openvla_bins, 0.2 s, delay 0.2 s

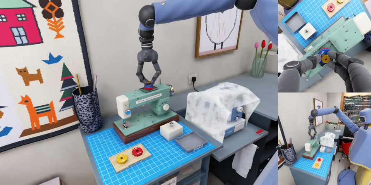R 55 -67 958, 8 92 39, -97 -2 23, 16, tips 0 -21 177, 15 17 177, -15 18 177. Camera 1447, -7 -91 -40

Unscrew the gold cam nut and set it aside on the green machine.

128 127 128 124 56 96 1 128 128 128 128 128 128 128 128 128
